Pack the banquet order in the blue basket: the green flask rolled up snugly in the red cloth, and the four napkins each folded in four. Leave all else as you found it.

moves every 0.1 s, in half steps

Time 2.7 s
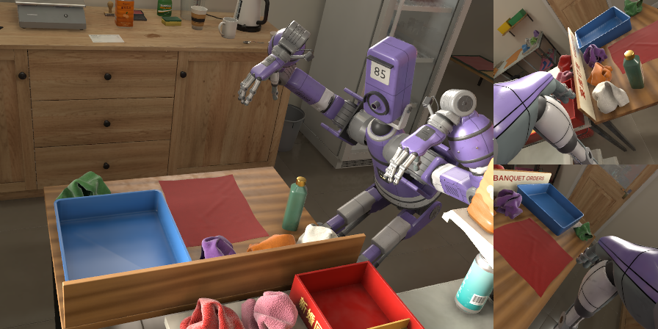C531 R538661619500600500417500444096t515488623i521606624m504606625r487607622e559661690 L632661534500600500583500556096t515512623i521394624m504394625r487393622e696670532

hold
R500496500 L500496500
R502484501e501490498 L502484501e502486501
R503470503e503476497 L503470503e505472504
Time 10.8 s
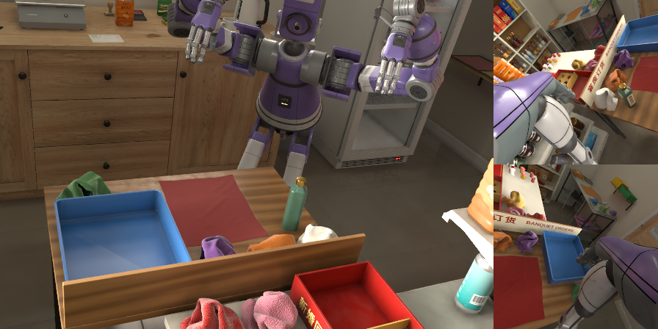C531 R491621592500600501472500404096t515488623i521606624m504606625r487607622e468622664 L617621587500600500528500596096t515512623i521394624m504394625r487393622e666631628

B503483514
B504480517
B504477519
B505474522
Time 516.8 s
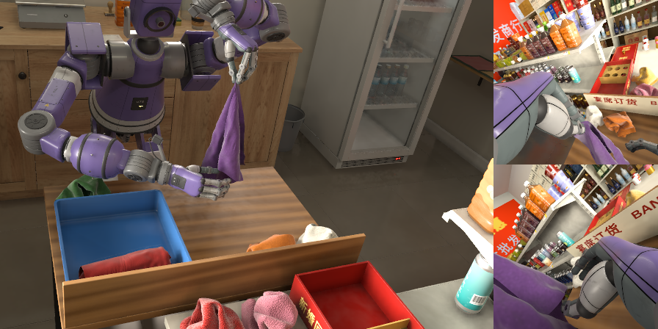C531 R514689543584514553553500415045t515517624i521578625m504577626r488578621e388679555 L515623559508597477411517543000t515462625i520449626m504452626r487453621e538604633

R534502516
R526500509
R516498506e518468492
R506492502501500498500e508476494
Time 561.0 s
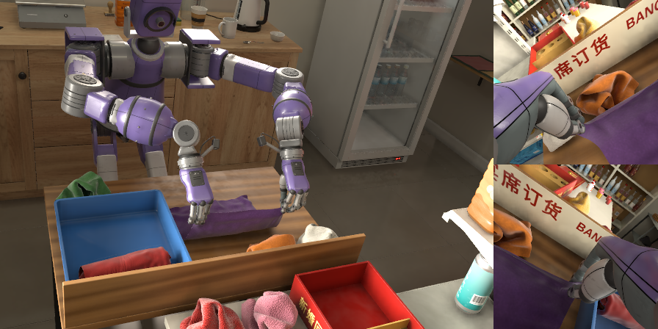C531 R502703514505600500538498408000t514541625i519551626m504547625r488547622e417647553 L560703538496600496462502592000t515461625i520449626m504452626r487453621e560653636

R475480550487498502500 L473482556488496495500e521494561
R476488548487498502500 L473488553490496496500
R478494544487496502500 L475494550490496496500
R479498543487496502500 L475498550490498496500
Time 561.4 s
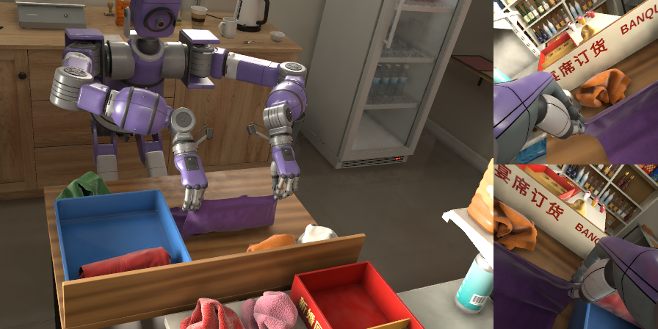C531 R497701524504599490540490409000t514541625i519550626m504547625r488547622e411643552 L554701548499599488460511591000t515461625i520449626m504452626r487453621e564652648

R479500543486496504500 L474502549490498496500
R479506540486498504500 L475506547490496496500
R479518540485498503500e496498499 L473518546488496495500
R480530538485498503500e500502497 L473530546488496495500
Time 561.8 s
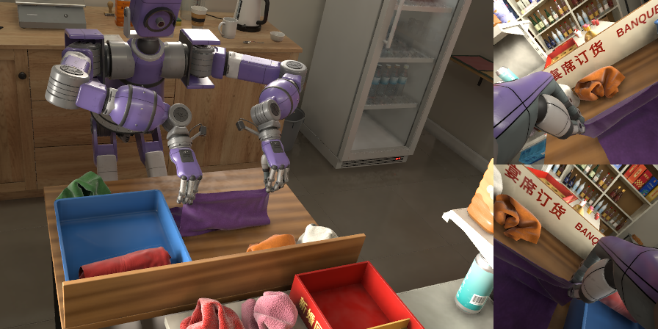C531 R493703532503598480542480411000t514540625i519550626m504547625r488547622e408642551 L549703558503598480458520589000t515461625i520449626m504452626r487453621e565655659

R481536534485498503500 L476538543490496496500
R481542534486498504500 L476542543490496496500
R484538531486498504500 L477536536490496496500
R486534525487498502500 L481534531491496495500
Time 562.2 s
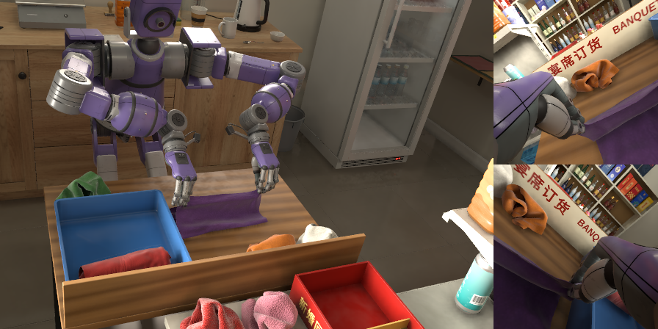C531 R489711538501595470544472415000t514540625i519550626m504547625r488547622e410645551 L544710566507596472456528585000t515461625i520449626m504452626r487453621e565658666

R487530521490498502500 L482530527493496496500
R487528518490498502500 L482528524494498498500
R489528519490498502500e514512502 L485528524494498498500
R490528518490498502500 L489526522494496498500
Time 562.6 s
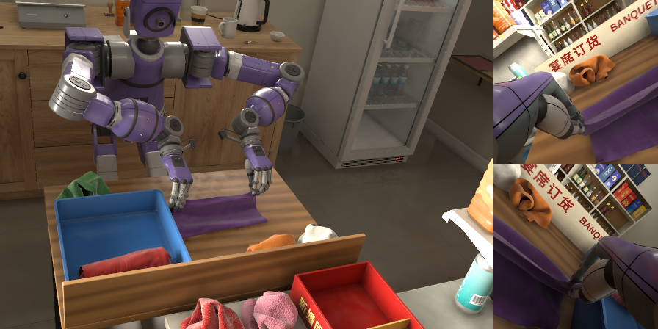C531 R487716542500593463545467417000t514540625i519550625m504547625r488547622e412649551 L541716571510594468455533583000t515461625i520450626m504452626r487453621e565661669

R493524518492500501500 L490524521493498496500
R491524519493500499500 L490524521493500496500
R492522522493500496500 L492524522493500496500
R492520522493500496500 L492522522493500496500
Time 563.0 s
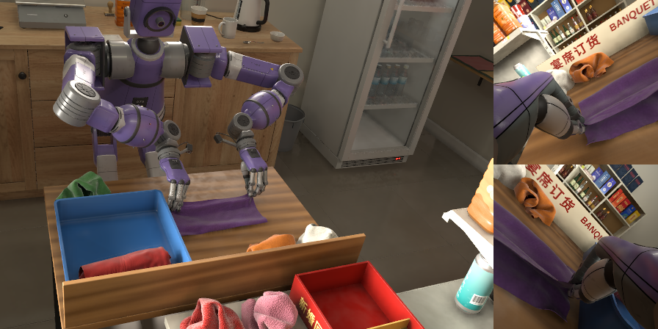C531 R485721545502591458545461419000t514540625i519550625m504547625r488547622e414653552 L540721575512592463455538581000t515461625i520450626m504452626r487453621e565663672

R491518519493500496500 L491520519494500495500
R493518518493500496500 L493516518494500495500
R495512512 L496510510
L499504504
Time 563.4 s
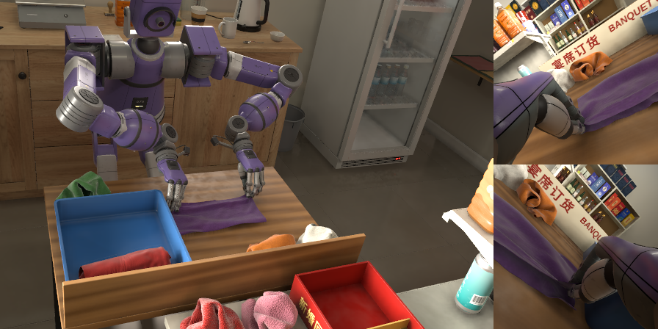C531 R484724548504589454544457421000t514540625i519550625m504547625r488547622e416657552 L538724578515590460456542579000t515461625i520450626m504452626r487453621e564665673

hold
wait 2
Rt503516494i501490496m501498498r500502500 Lt502482493i500509496m500504497r500498501
Rt502504497i502501499m500507499r499508500 Lt501494497i501497500m500495499r500491501
Rt501492500i501512501m500512500r499519502 Lt500507499i501488500m500487500r500487500
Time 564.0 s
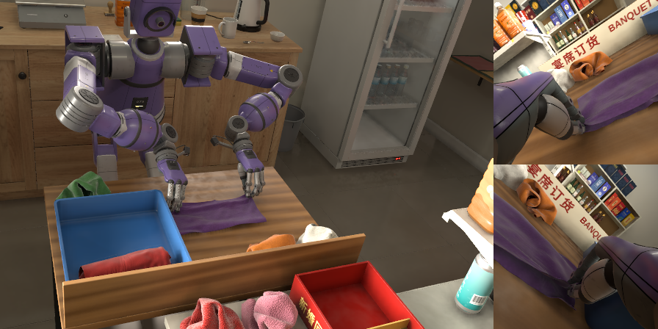C531 R484724548504589454544458421000t515541624i521552626m504551624r487552622e416657552 L538724578515591460456542579000t515461624i521449626m504449625r487447622e564665673

Rt500487500i500516501m500513500r500513500 Lt500510499i501485500m501487500r500484501
Rt500487501i500513500m500513501r501508499 Lt500512500i500484499m500488500r500491500
Rt500493500i500505499m500508501r501504499 Lt500506501i500493500r500494500
Rt500498500
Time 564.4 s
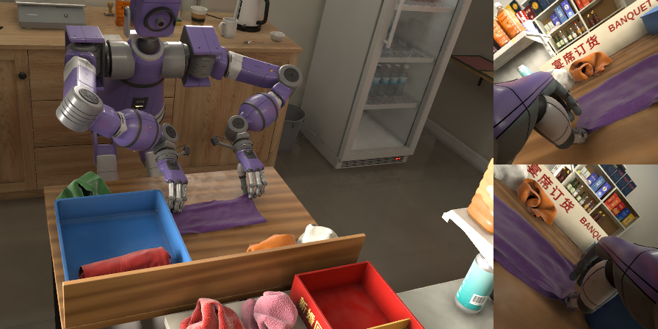C531 R484724548504589454544458421022t515528624i521566625m504565625r488565622e416657552 L538724578515591460456542579023t515472624i521433626m504435625r487435622e564665673

Rr500502500
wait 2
R499498502
R499498504 L500498503
R499494504e504492501 L498494506
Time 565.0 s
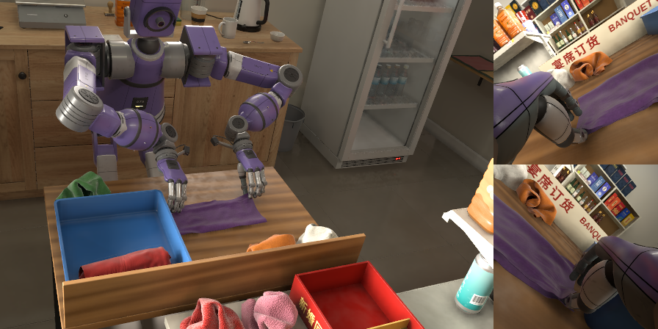C531 R484723549504589454544458421022t515528624i521565625m504566626r488566622e416656552 L538723578515591460456542579022t515472625i521434626m504435625r487434622e564665673

R498492506e504490501 L496492507
R496490507 L496490507
R496492510 L498490509
R498492509 L498492509
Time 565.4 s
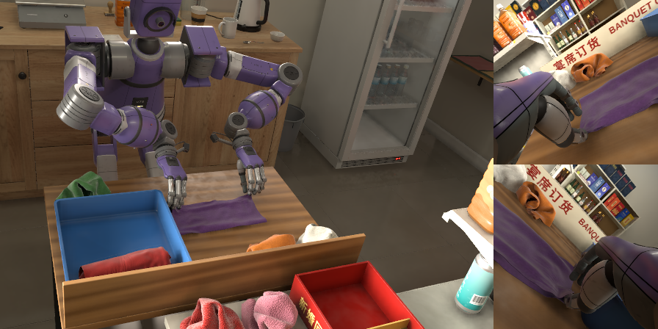C531 R483721550504589454544458421022t515528624i521565625m504566626r488566622e416655552 L538721580515591460456542579022t515472625i521434626m504435625r487434622e564664675

R496494507 L496494507
R497496503
R499498502 L499498502
hold
hold
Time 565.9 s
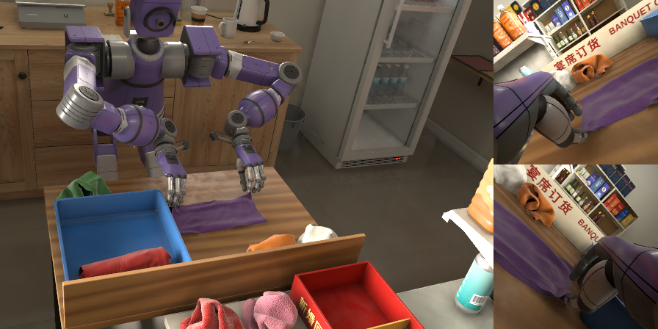C531 R483721551504589454544458421022t515528624i521565625m504566626r488566622e416655552 L537721580515591460456542579022t515472625i521434626m504435625r487434622e564664676

R500496500502498501500i500501500r500501500 L502496501502502501500i500501499m500501500r500501500
R499474504509490505500t500494500i500506500m500506500r500506500 L502474504509510505500t500505499i500496499m500495500r500496500
R499452507515482507500t500490500i500510500m500510500r500510500e464446495 L499452507516522506500t500510499i500490500m500490500r500490500
R503450505518476507500 L498452506517530504500
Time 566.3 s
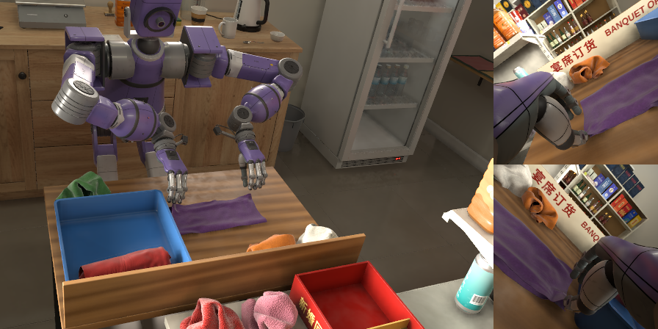C531 R483716552504591459550463422033t515523624i521571625m504571626r488572622e412649551 L537716581510593465461536585031t515476624i521430625m504430625r487429622e564660680

R507462501518474507500 L497464500516532503500
R511474491516472506500 L498476493514534499500
R517480483513470503500 L495482490511536496500
R521484476513468503500 L492486488510536495500
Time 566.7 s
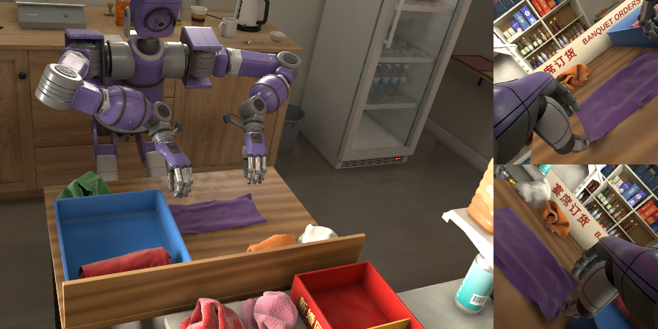C531 R485710551506595471567474430042t515518624i521575625m504576626r488576622e402642551 L536710581502596473483527595042t515482624i521425625m504425625r487424622e563657684

R525484471513468503500 L489486485508536494500
R528486468511470502500e478478504 L486490483508536494500
R530486465511470502500 L484492481510536495500
R531490464513468503500 L484492481510536495500
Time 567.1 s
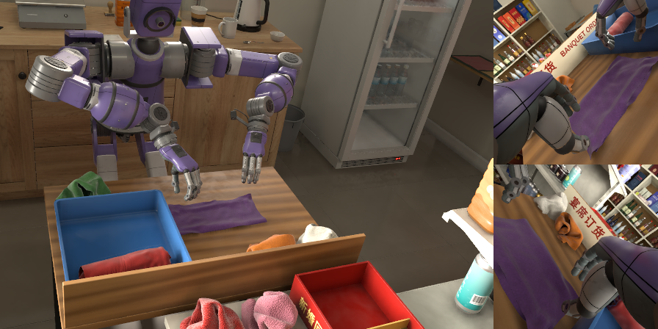C531 R491707545509598481581481445042t515518624i521575625m504576626r488576622e397637552 L533708578500598479509521597042t515482624i521425625m504425625r487424622e564656681

R533492465513468503500 L483492480510536495500e507494461
R533494471511468502500 L480494480508536494500e507490461
R534494474511470502500 L480496480508536494500
R531496479511468502500e530486505 L480500483508538494500
